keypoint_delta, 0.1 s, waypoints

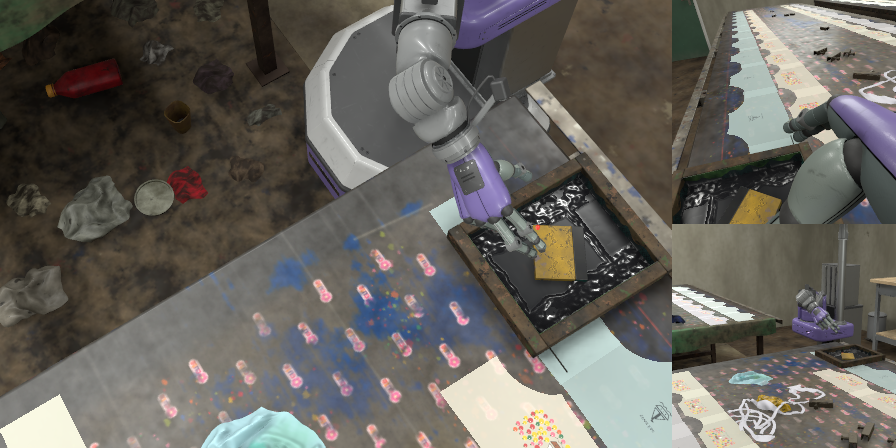R 250 1063 482, 70 71 -2, 3 -5 -100, 93, tips 15 -10 122, 24 103 119, 6 106 123, -8 31 78, -18 32 70. Camera 1217, -1 92 40, 100 1 0

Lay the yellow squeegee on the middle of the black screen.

R493496500501499500501499500t500500500i500499501m500500500l500500500
